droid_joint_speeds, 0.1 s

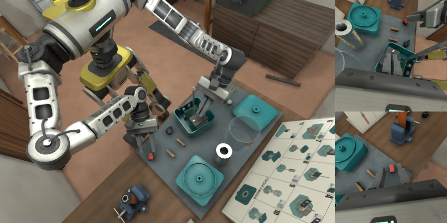R joints 84 38 -113 125 -138 107 -39, 403 -231 72, 46 -54 -71, -76 -65 0, 33. L joints 52 9 -36 73 -107 92 -58, 506 -21 124, -11 -66 -74, -99 16 0, 4. Torso joints 399. Base. Camera 648 -292 707, -37 32 -87, 81 57 -14

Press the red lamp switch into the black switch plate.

[0.03, -0.04, -0.21, -0.18, -0.04, -0.22, 0.07, 0.70, 0.01, -0.01, 0.00, -0.01, 0.00, 0.00, 0.00, 0.94, -0.002, 0.000, 0.000, 0.00]
